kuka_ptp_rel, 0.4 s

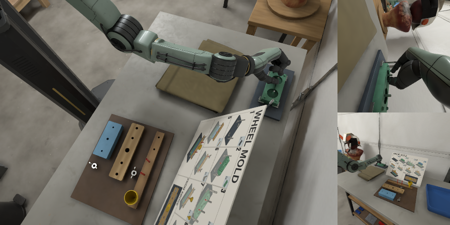R joints 58 37 58 54 -51 -111, 613 -603 58, 44 -60 -67, 89 39 23, 6, tips 19 38 148, 21 74 150, 8 53 89, -13 49 80. Torso joints 588. Base. Camera 120 -783 714, 13 39 -91, 85 -52 -10

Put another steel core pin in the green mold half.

PTP_REL {A1 0.50, A2 -1.83, A3 7.83, A4 -4.49, A5 -3.45, A6 7.49}
GRIP(33.5)
SET_thumb({thumb_x 0.1, thumb_y -10.9, thumb_z -1.0})
SET_index({index_x -1.2, index_y 14.4, index_z -0.2})
